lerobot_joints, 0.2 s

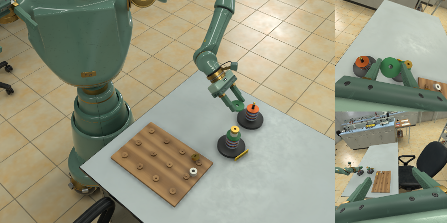R joints 94 54 -38 130 -116 91 3, 411 -130 580, 59 65 -48, 75 -66 4, 110. L joints 33 94 -67 123 27 -71 -46, 391 542 168, 58 50 -64, 66 -75 1, 51. Torso joints 347. Base. Camera 1210 119 1106, -66 12 -74, 19 98 0
{"right_j1.pos": 94.4, "right_j2.pos": 53.8, "right_j3.pos": -37.7, "right_j4.pos": 130.1, "right_j5.pos": -116.1, "right_j6.pos": 91.3, "right_j7.pos": 3.1, "right_grip.pos": 100, "left_j1.pos": 32.6, "left_j2.pos": 94.0, "left_j3.pos": -67.2, "left_j4.pos": 123.4, "left_j5.pos": 26.8, "left_j6.pos": -70.5, "left_j7.pos": -46.4, "left_grip.pos": 47, "t1.pos": 347.3, "forward.pos": 0.0, "left.pos": 0.0, "turn_left.pos": 0.0}

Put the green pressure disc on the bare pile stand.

{"right_j1.pos": 94.5, "right_j2.pos": 53.7, "right_j3.pos": -37.7, "right_j4.pos": 130.1, "right_j5.pos": -116.2, "right_j6.pos": 91.4, "right_j7.pos": 3.1, "right_grip.pos": 100, "left_j1.pos": 30.5, "left_j2.pos": 96.5, "left_j3.pos": -69.2, "left_j4.pos": 118.6, "left_j5.pos": 25.7, "left_j6.pos": -67.0, "left_j7.pos": -41.7, "left_grip.pos": 38, "t1.pos": 347.3, "forward.pos": 0.0, "left.pos": 0.0, "turn_left.pos": 0.0}
